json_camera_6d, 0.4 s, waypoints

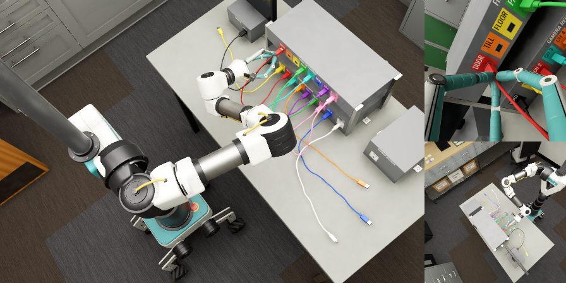R 223 -314 1453, 79 -43 43, -14 56 82, 3, tips 0 -7 197, 6 4 198, -7 5 198. Base. Camera 1428, -15 -36 -92
{"arm": {"position": [0.223, -0.314, 1.453], "rotation": [0.590, 0.712, -0.380, -0.144, 0.556, 0.819], "gripper": 0.003, "thumb": [0.000, -0.007, 0.197], "index": [0.006, 0.004, 0.198], "middle": [-0.007, 0.005, 0.198]}, "base": [0.000, 0.000, 0.000]}

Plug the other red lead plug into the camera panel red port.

{"arm": {"position": [0.241, -0.328, 1.447], "rotation": [0.591, 0.712, -0.379, -0.140, 0.554, 0.821], "gripper": 0.001, "thumb": [0.000, 0.003, 0.194], "index": [-0.008, -0.005, 0.192], "middle": [0.007, -0.005, 0.192]}, "base": [0.000, 0.000, 0.000]}
